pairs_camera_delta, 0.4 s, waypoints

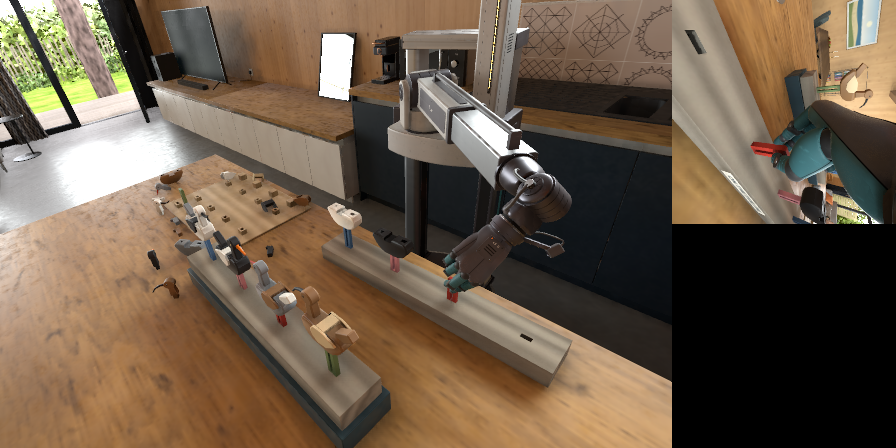R 239 120 743, -32 49 81, -65 51 -57, 5, tips 15 36 122, 23 57 122, 6 55 123, -8 29 68, -17 31 60. Base. Camera 1541, -11 -83 -54

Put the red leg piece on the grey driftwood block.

position x=+0 y=+0 z=+1 grip=+1 thumb thumb_x=+0 thumb_y=-1 thumb_z=+0 index index_x=+0 index_y=+1 index_z=+0 middle middle_x=+0 middle_y=+1 middle_z=+0 ring ring_x=-1 ring_y=+0 ring_z=+0 little little_x=+1 little_y=+0 little_z=+0
